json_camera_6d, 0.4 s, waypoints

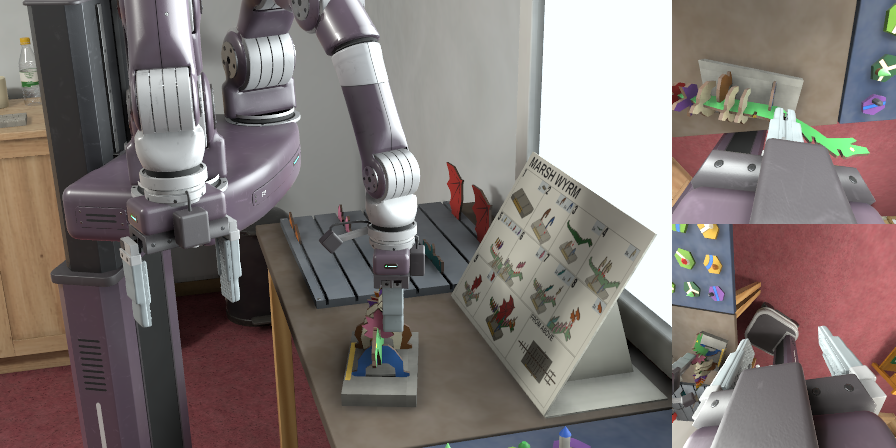R -164 84 1026, 4 94 35, -85 22 -48, 94. L 83 141 1354, 4 94 35, -9 35 -93, 4. Base. Camera 719, -4 -94 -35
{"right": {"position": [-0.164, 0.084, 1.026], "rotation": [0.530, 0.276, -0.802, -0.847, 0.218, -0.485], "gripper": 0.094}, "left": {"position": [0.083, 0.141, 1.354], "rotation": [0.995, 0.000, -0.100, -0.094, 0.354, -0.931], "gripper": 0.004}, "base": [0.000, 0.000, 0.000]}

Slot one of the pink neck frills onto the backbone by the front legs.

{"right": {"position": [-0.164, 0.084, 1.025], "rotation": [0.530, 0.275, -0.802, -0.847, 0.218, -0.485], "gripper": 0.094}, "left": {"position": [0.084, 0.156, 1.359], "rotation": [0.995, -0.009, -0.103, -0.094, 0.344, -0.934], "gripper": 0.000}, "base": [0.000, 0.000, 0.000]}
